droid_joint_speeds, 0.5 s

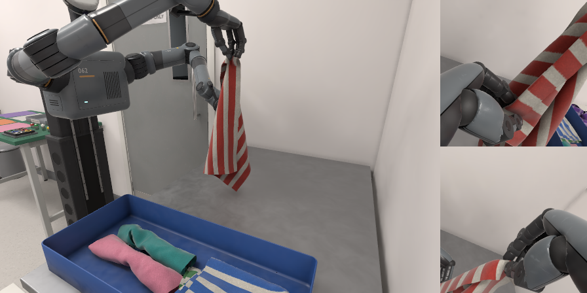R joints 88 36 -44 75 101 -64 -16, 649 82 1285, 10 32 -94, 28 90 34, 0, tips 17 43 121, 24 56 124, 6 56 123, -13 51 121. L joints 87 85 -104 120 131 11 39, 601 133 1056, 13 -91 -40, -99 -15 0, 0, tips 17 -44 121, 24 -58 124, 6 -57 123, -13 -54 121. Torso joints 689. Base. Camera 1004 -626 1260, -46 83 -32, 88 48 0

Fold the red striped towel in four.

[-0.03, 0.11, -0.08, 0.24, -0.19, 0.12, 0.35, 1.00, 0.000, 0.000, 0.000, 0.000, 0.000, 0.000, 0.000, 0.000, 0.000, 0.000, 0.000, 0.000, 0.00, 0.05, 0.07, -0.04, -0.14, -0.25, 0.05, 1.00, 0.000, 0.000, 0.000, 0.000, 0.000, 0.000, 0.000, 0.000, 0.000, 0.000, 0.000, 0.000, 0.000, 0.000, 0.000, 0.000]
